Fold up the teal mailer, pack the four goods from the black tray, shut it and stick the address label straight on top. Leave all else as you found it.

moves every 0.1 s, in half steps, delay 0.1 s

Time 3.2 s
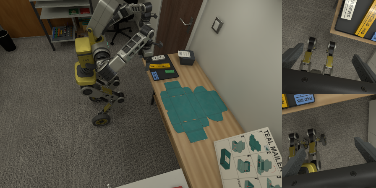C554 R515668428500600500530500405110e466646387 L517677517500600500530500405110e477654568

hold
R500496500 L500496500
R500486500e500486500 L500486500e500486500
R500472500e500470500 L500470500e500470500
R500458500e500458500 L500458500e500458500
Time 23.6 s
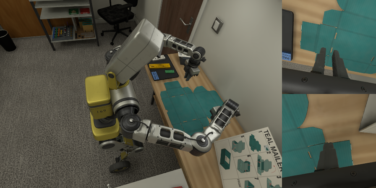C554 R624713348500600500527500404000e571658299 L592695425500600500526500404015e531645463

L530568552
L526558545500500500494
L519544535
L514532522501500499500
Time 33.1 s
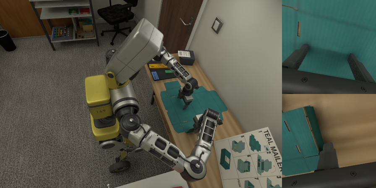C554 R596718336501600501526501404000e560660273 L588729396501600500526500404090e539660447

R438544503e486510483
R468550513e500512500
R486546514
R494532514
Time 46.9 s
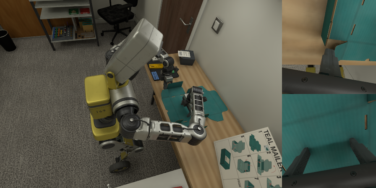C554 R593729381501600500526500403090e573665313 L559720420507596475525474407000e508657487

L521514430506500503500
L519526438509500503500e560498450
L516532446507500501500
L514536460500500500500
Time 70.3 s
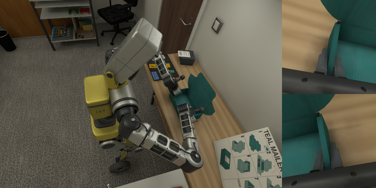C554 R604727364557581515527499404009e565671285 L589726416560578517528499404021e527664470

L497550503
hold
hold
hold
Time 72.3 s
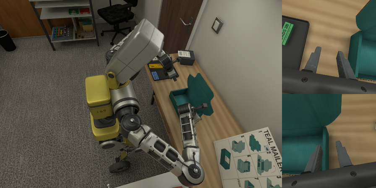C554 R599703357560575530546498411031e558661271 L573705437548587513524501403050e507651487

R517488457501466490504 L461512599495506526513
R517488457503466489500 L463516598495506526500
R517488457503464489508 L463518598495506526500e442502516
R521488459501464490500 L463518598496504524500
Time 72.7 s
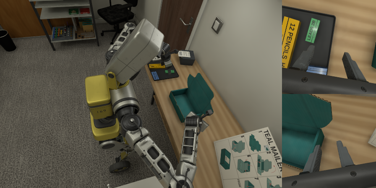C554 R603700348555569546568495426043e545659258 L565707459531595506519500402064e489652495

R525486460503466489508 L461518597496504524500
R531486466501466487500 L464518588497506525500
R535486473501464487509 L471514575497506525500
R541488484501464487500 L478510560495506526500
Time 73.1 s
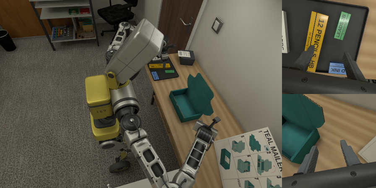C554 R609697340547564560583490446060e536658252 L557711478514599502515500401064e480653497

R541490495501466490500 L483508543496506524500
R525494503501478493500 L492506523497504514500
hold
R499500499
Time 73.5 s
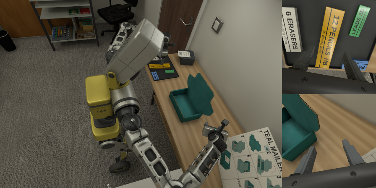C554 R616695339538561570592485463060e539659254 L554712486500600498512498401064e482654497

hold
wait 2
L499500501
R497500500 L499498501501500501500
hold
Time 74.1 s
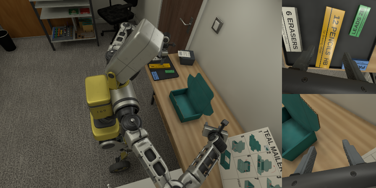C554 R615695339538561570592484463060e539659254 L554712486500600499512499401064e482654497

hold
hold
R518498507501486496500 L496522501
R537496514500472492500 L493544501
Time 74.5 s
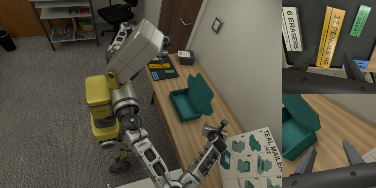C554 R615695339538561570592484463060e539659254 L554712486500600499512500401064e483654497

R545496519501464490500e550508538 L494552500500498500500
R544494521503464489500e554506545 L499548499
R541494524503466489500 L500542500
R536496529503466489500 L500536500e506504500
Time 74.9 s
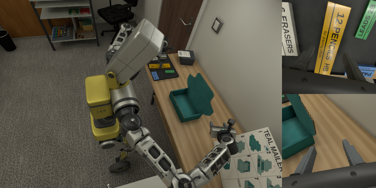C554 R624694342525557578597478485060e549661261 L553722486500600500513500401064e482656497

R522498532501466487500 L500526500e503500500
R509498531501466487500 L500514500500500500460
R500500525503466489500 L500506500500500500460
R496500518503468489500 L500502500500500500460
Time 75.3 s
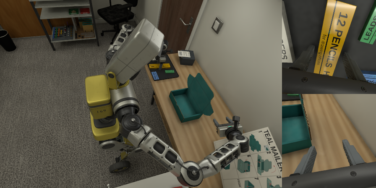C554 R629693349508555583595470510060e559663273 L553727486499600500513500401062e483657497

R497500509501480493500 L500502500500500500490
R499500504 L500502500499500499490
L500502500499500499490
hold
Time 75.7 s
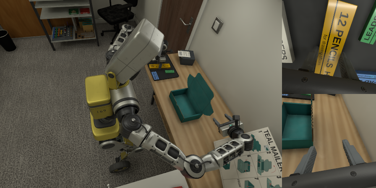C554 R628693351498553585591465524060e562665278 L553728486500600499513499401044e483657497

hold
hold
L501488499
L501474499501504499500
L501456490500516500500
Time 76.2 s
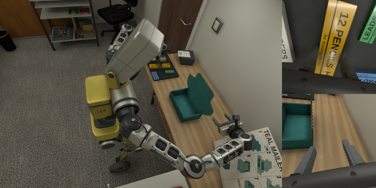C554 R628693352498553585591465524060e562665278 L553725486500600500512500401044e483657497

L503448477500530500500
L508452457500536500500
L512462442500538500500
L515468431500538500500
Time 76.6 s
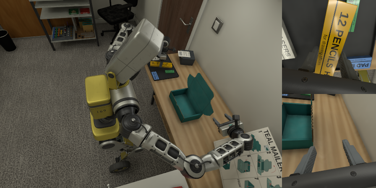C554 R628693352498553585591465524060e562665278 L554715478500600500487500401044e485654496

L516474426500538500500e539482488
L516478426500538500500
L521480428500538500500
L522484426499538501500
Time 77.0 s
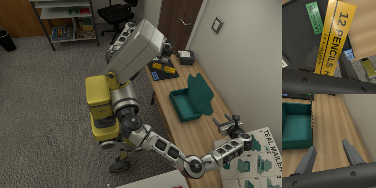C554 R628693352498553585591465524060e562665278 L558710464500600500463500407044e491652494

L528488426499536501500
L530492429500536500500
L533494429500538500500
L535496430499538499500e556490466
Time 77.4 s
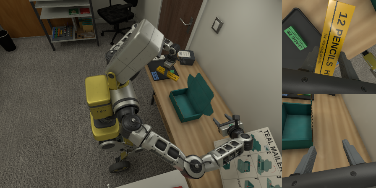C554 R628693352498553585591465524060e562665278 L565708446499600500436499424044e506650488

L535498430499536499500
L535498430500536500500
L535500428500538500500
L532500428499538499500
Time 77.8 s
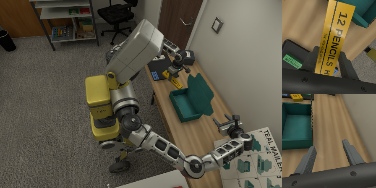C554 R628693352498553585591465524060e562665278 L571708433499600500419499442044e515649481

L529500428499538499500
L526500428501538499500
L525500426501534499500e545494443
L523500425500520500500
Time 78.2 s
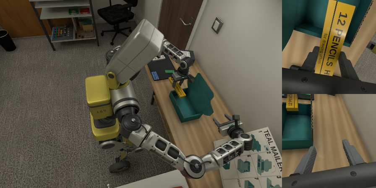C554 R628693352498553585591465524060e562665278 L578708417499600500406499467044e527650470

L523500425
L523500425499502499500
L522500426
L519500432
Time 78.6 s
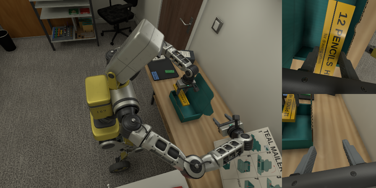C554 R628693352498553585591465524060e562665278 L583708401499600500404499473044e535650457

L518502439
L516500452e516496452
L512504465
L505522480
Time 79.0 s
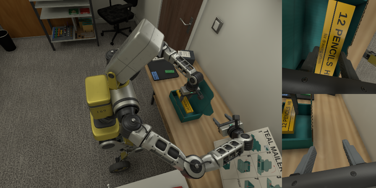C554 R628693352498553585591465524060e562665278 L587708389499600500404499473044e540650445

L501546493
L501554501
L500556500
L500556500
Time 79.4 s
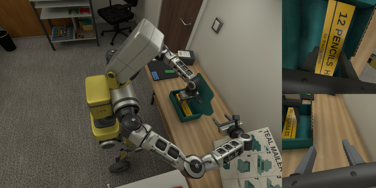C554 R628693352498553585591465524060e562665278 L587718387500600500404500473044e541655442

L500552500
L500538500
L500520500
L499512501
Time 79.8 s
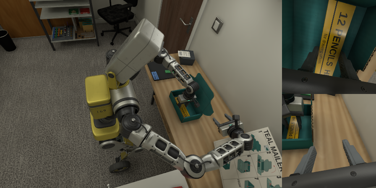C554 R628693352498553585591465524060e562665278 L587726387500600499404500473044e541660442

hold
hold
hold
L500500500500500500500
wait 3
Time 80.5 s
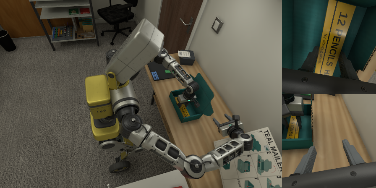C554 R628693352498553585591465524060e562665278 L587726387500600499404500473044e541660442

L500502500500500500515
L499508501501500501511
L499510501
hold
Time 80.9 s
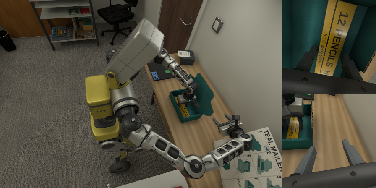C554 R628693352498553585591465524060e562665278 L587728387499600500404499473055e541661441

L500492500
L500470500
L500442500
L500414500
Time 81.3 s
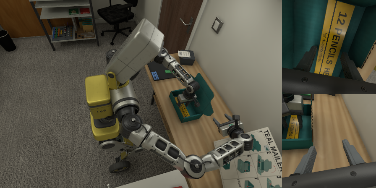C554 R628693352498553585591465524060e562665278 L587723387499600500404499473055e541660442

L496406513
L486424543e486452540
R500500500 L477452572500494500500
L470478594500478500500
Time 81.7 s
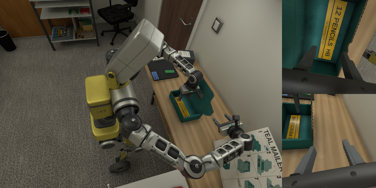C554 R628693351498553585591465524060e562665278 L585706393500600500404500472055e540650446

L467496602500466500500
L467502605499462501500
L467502605500460503500e443498581
L466502606501460501500e437494576
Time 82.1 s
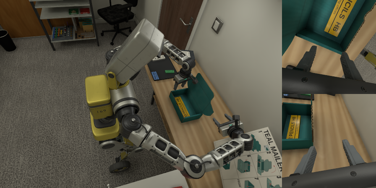C554 R628693351498553585591465524060e562665278 L578705415500600499414500450055e530649466

L467502605501462501503
L467504605500462500500
L469506606500462500500
L471506606501462501500
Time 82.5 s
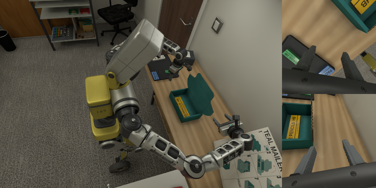C554 R628693351498553585591465524060e562665278 L571705438500600499432500427058e516649481

L473508605500462503504e435502540
L474510606501460501500
L474510609500460500500
L473510608500462500500
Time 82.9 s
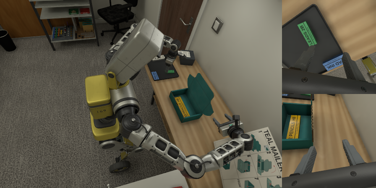C554 R628693351498553585591465524060e562665278 L565707461500600500456500410062e501651491

L474510606500462500500
L476510605501462501500
L476510608501462501500e462500510
L476510608500462500500
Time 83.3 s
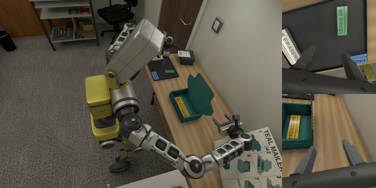C554 R628693351498553585591465524060e562665278 L559709484500600499484499401062e489653495

L476508602501460499500
L478510591501460499500
L482508578500462500500
L486506560501462501500
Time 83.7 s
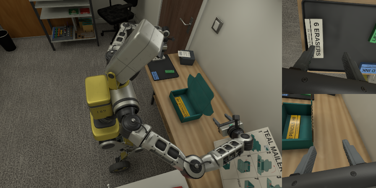C554 R628693351498553585591465524060e562665278 L553712507500600499517499401062e482654497

L491504541501468501500
L495502520500482500500
hold
hold
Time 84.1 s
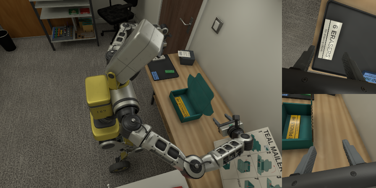C554 R628693351498553585591465524060e562665278 L552712513500600499532499405062e482655497

L501500499
hold
hold
L501498499
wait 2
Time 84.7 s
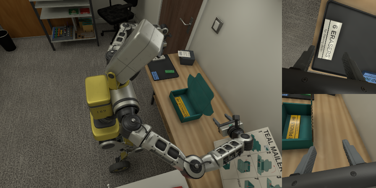C554 R628693351498553585591465524060e562665278 L552712513500600499532499405062e482655497

hold
L501522501
L503544503
L501552501
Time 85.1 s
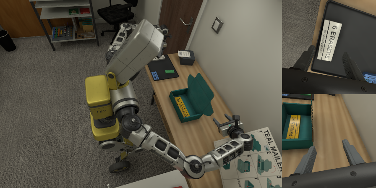C554 R628693351498553585591465524060e562665278 L553716513500600499532499405062e483656497

L500546500
L500538500e503504500
L500528500
L500518500
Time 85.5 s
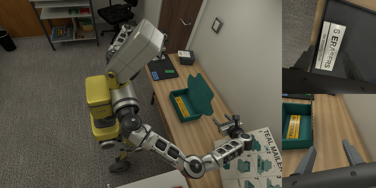C554 R628693351498553585591465524060e562665278 L553724513500600499532499405062e483658497

L500510500
hold
hold
L500500500500500500460
L500500500500500500460
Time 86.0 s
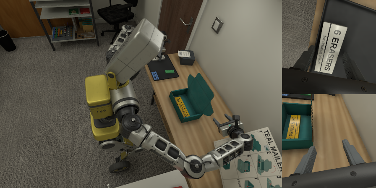C554 R628693351498553585591465524060e562665278 L553726513500600499532499405062e484658497

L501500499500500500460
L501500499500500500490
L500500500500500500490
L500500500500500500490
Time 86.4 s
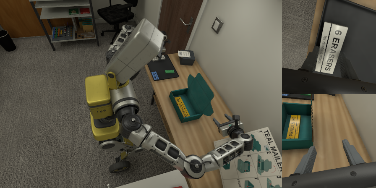C554 R628693351498553585591465524060e562665278 L553726513500600499532499405044e484658496

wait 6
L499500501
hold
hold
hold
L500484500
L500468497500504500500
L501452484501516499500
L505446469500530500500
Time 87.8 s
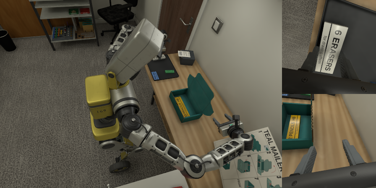C554 R628693352498553585591465524060e562665278 L553723513500600499531499405045e483657497

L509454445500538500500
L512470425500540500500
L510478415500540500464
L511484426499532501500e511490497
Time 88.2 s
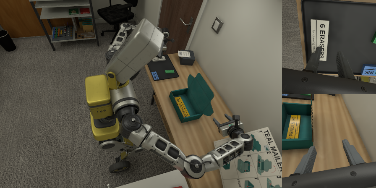C554 R628693351498553585591465524060e562665278 L554713502500600500505500400034e482655497

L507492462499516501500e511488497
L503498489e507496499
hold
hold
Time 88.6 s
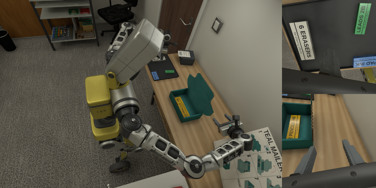C554 R628693351498553585591465524060e562665278 L556711492500600500491500400000e484653496

R500500500 L497502525500488500530
L493502552500476500540
L491504567500470500540
L492504568501470499540
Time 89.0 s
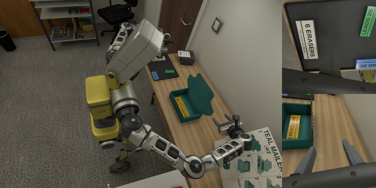C554 R628693351498553585591465524060e562665278 L555711497500600500499500400000e483654497

L493502558501470499540
L493502541500472500540
L496502521500484500524
hold
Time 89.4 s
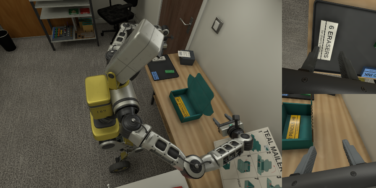C554 R628693352498553585591465524060e562665278 L553712509500600499521499402044e482655497

hold
L500500500
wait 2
L501522499500500500496
L501546499
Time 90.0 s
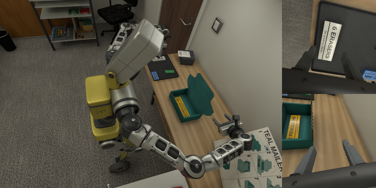C554 R628693352498553585591465524060e562665278 L553712510500600500523500403059e482655497

L501558499
L500554500
L500546500
L500538500e506504500
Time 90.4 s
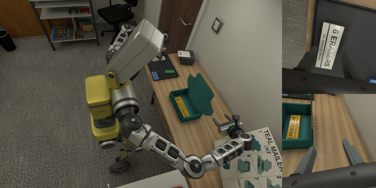C554 R628693352498553585591465524060e562665278 L554723510500600500523500403055e483658497

L501528499
L500520500
L500512500
hold
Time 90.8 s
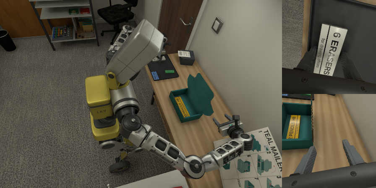C554 R628693351498553585591465524060e562665278 L554729510500600500523500403055e484659496

L500512500500500500460
L500512500500500500460
L497512500499500501460
L497512500499500501490
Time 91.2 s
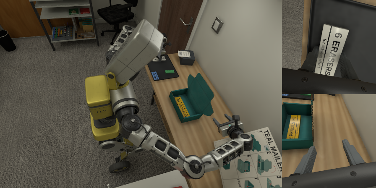C554 R628693351498553585591465524060e562665278 L554729510500600500523500403044e484659496

L497512500500500500490
L497512500500500500490
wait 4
L497496500
L499480499499502501500
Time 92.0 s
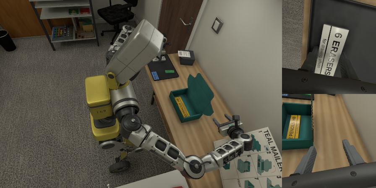C554 R628693351498553585591465524060e562665278 L554729510501600500523500403044e484659496

L503458486500514500500
L505444469500528500500
L508450446501536501500
L511464429500538500500
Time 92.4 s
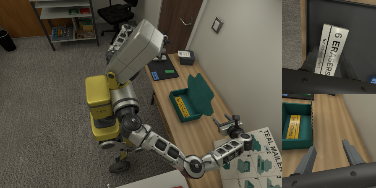C554 R628693352498553585591465524060e562665278 L554721507501600500513500401044e483657497

L511472418500538500500
L512476416499536501500e516486496
L513476415499536501500
L513478415499536501500
